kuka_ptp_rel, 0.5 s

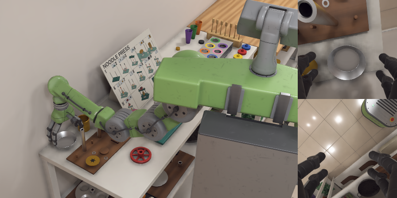R joints 1 -9 74 48 60 -148 -64, 518 -200 125, 0 0 -100, -54 84 0, 79, tips 18 -48 146, 18 48 147, -18 48 147, -18 -48 147. L joints 74 35 12 60 129 136 25, 231 724 75, 0 0 -100, -87 50 0, 116, tips 18 66 147, 18 -66 146, -18 -66 146, -18 66 147. Torso joints 712. Base. Camera -834 54 1216, 76 22 -62, 28 -96 1

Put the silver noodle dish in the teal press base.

R: GRIP(79.7)
L: PTP_REL {A1 -0.58, A2 7.52, A3 -8.59, A4 -7.77, A5 9.49, A6 -14.78, A7 10.07}
L: GRIP(116.0)
